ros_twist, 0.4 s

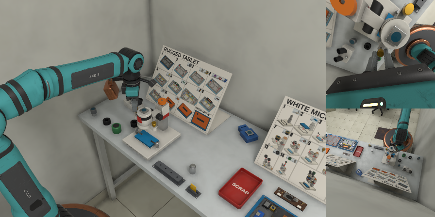R 541 92 177, 0 0 -100, -65 -76 0, 19. Base. Camera 28 -745 934, 49 61 -62, 77 -64 -3

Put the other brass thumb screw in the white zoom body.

twist: {linear: {x: 0.000, y: -0.001, z: -0.005}, angular: {x: 0.00, y: 0.00, z: 0.00}}
gripper: {position: 0.016}
cmd_vel: {linear: {x: 0.000, y: 0.000}, angular: {z: 0.000}}
